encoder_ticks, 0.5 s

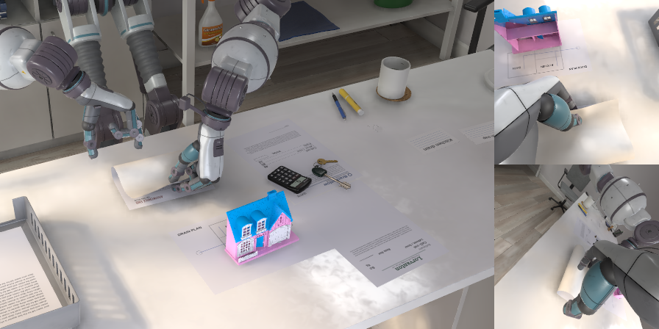R joints 64 51 -30 100 85 -75 -63, 723 -292 91, 24 -2 -97, 9 100 0, 57, tips 21 6 153, 22 111 154, 8 54 93. L joints 93 3 -64 54 66 -80 65, 829 -190 35, -54 -45 -71, -76 -11 64, 0, tips 21 -54 153, 24 -72 155, 9 -55 82. Torso joints 408. Camera 2104 -780 1106, -69 42 -59, 49 87 5
2774,2627,1711,3182,3014,1197,1333,57,21,6,153,22,111,154,8,54,93,3109,2080,1325,2666,2794,1139,2787,0,21,-54,153,24,-72,155,9,-55,82,408

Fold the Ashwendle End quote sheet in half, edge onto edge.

2776,2620,1709,3186,3011,1200,1323,57,22,5,153,21,111,155,8,54,94,3105,2084,1324,2674,2786,1152,2786,0,22,-58,152,25,-65,153,9,-55,81,408
